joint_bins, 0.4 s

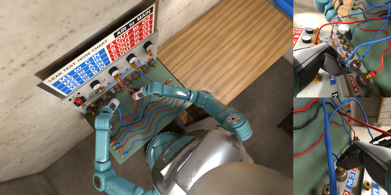R joints 36 17 -44 89 36 -53 -65, 552 -53 942, 68 -10 -73, 0 99 -13, 0, tips 17 38 125, 18 56 126, 7 44 65. L joints 46 29 -41 98 50 -63 -50, 562 118 1041, 56 10 -82, -16 99 1, 11, tips 15 -28 124, 15 -65 126, 7 -44 74. Torso joints 411. Base. Camera 236 106 2104, 19 -16 -97, -64 -77 0

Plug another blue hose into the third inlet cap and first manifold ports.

121 129 127 138 120 126 134 0 127 121 130 127 134 130 128 128 130 127 129 128 130 128 128 129 29 128 128 128 128 128 128 128 128 128 128 128 128 128
